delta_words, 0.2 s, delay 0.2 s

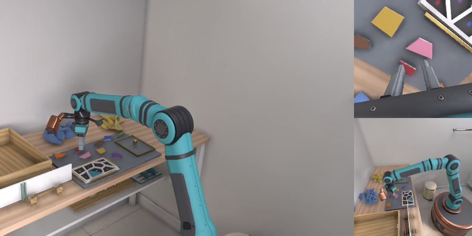R -357 857 1521, 0 100 0, 8 0 -100, 33. Base. Camera 916, 4 40 91, 99 -11 0

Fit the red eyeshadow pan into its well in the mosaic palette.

R left 20 down 3 away 7 ccw 25 open 1 B500500500
